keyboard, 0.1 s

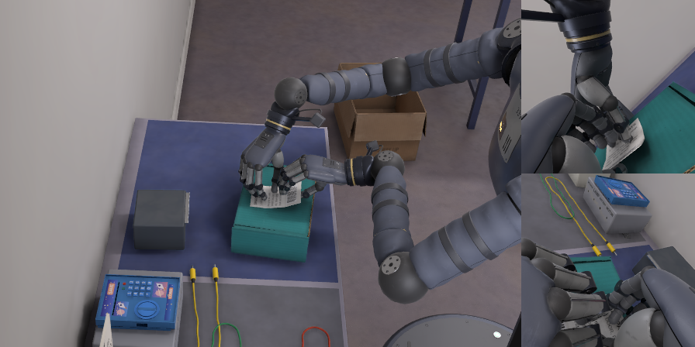R 79 1155 1334, 14 98 -17, -74 -1 -67, 19, tips 16 29 124, 21 65 125, 4 62 124, -12 63 121, -28 67 110. L 130 1144 1328, -60 80 -2, 79 58 -18, 26, tips 16 -25 123, 21 -65 125, 4 -66 126, -13 -65 122, -28 -68 109. Base. Camera 1249, 3 64 77, 100 -5 0

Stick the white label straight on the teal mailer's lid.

R> middle 0 1 0 ring 0 1 1 L> z2
